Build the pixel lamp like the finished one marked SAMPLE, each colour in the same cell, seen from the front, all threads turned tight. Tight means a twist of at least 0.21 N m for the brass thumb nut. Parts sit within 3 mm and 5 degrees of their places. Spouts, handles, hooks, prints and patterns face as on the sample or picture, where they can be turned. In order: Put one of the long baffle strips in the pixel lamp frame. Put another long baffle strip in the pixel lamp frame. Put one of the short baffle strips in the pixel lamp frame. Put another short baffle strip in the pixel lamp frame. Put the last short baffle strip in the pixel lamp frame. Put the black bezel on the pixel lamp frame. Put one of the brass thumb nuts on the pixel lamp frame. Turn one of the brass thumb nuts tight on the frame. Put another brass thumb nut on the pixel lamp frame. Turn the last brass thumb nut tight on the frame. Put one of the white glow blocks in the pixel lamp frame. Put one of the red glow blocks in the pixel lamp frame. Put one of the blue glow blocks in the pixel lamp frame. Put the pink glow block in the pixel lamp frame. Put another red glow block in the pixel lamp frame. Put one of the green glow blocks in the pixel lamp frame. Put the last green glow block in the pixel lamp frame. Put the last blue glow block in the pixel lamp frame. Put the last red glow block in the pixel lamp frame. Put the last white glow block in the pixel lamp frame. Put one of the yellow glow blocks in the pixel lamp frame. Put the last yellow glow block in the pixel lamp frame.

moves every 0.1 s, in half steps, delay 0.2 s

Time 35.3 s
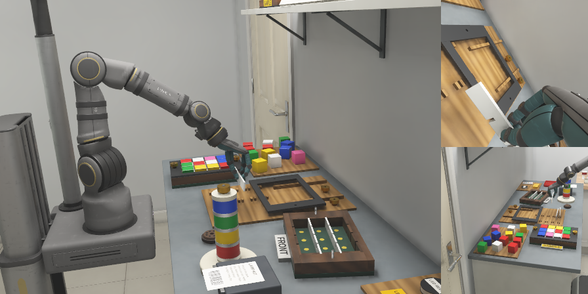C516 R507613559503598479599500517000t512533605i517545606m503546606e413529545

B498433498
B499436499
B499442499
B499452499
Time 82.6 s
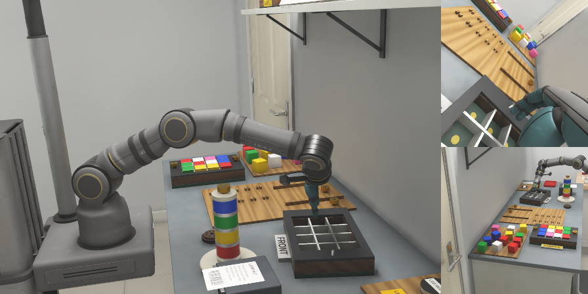C516 R553622518508600504517494598053t512506605i517572606m504572606e474562509

R562496628510576500500
R563498631511576498500
R563498631511576496500
R561502627511576496500
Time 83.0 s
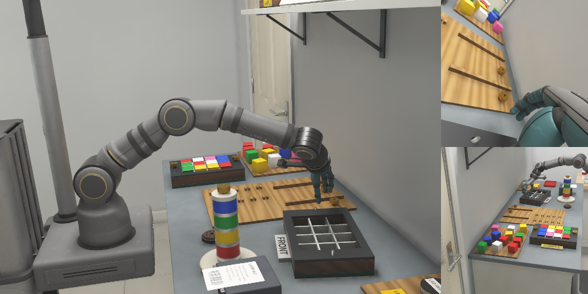C516 R563621540509599506557490582053t512506605i517572606m504572606e472558519

R554520612509566494500
R545540590506552495500
R528552556504532495500
R514550525
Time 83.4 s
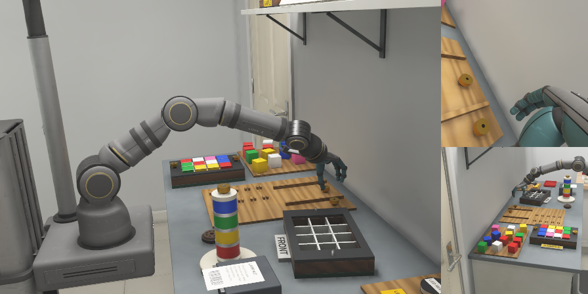C516 R573623561514599508586484549053t512506605i517572606m504572606e471559534

R504534505
hold
hold
hold
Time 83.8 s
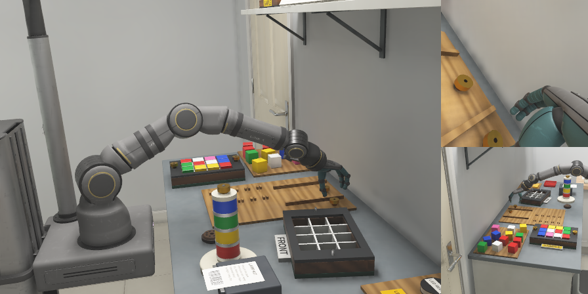C516 R576631567516598507590483540053t513506605i517572606m504572606e472566540

hold
hold
R500498497
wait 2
R502508497500502500500t500505500i500496500m500495500
R502518497
R502530497m500494500
R501532498t500504500i500496500m500494500
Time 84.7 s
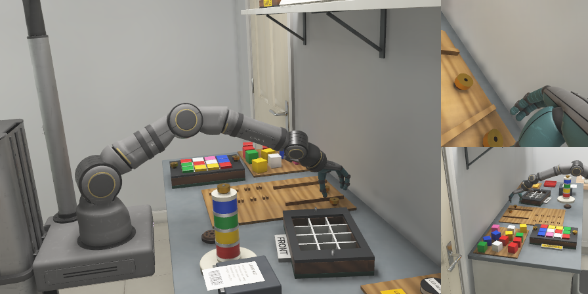C516 R576631566516598507590482540052t513507605i517571606m504572606e472566540

R500530497t500504500i500495500m500494500
R500522497t500504500m500494500
R500512497t500504500i500494500m500494500
Rt500504500i500494500m500494500
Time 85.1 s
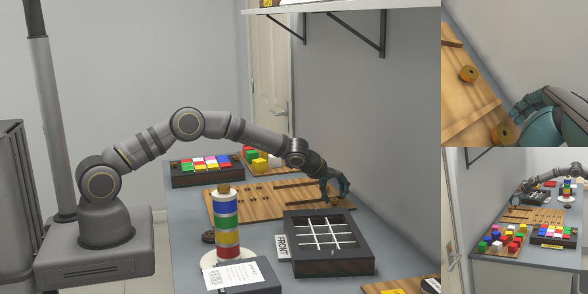C516 R576637566516598507590483540040t513512605i517566606m504564606e474568540

Rt500504500i500494500m499494500
R500500500t500505500i500494500m499494500
Rt500505500i500494500m500494500
Rt500505500i500494500m500493499
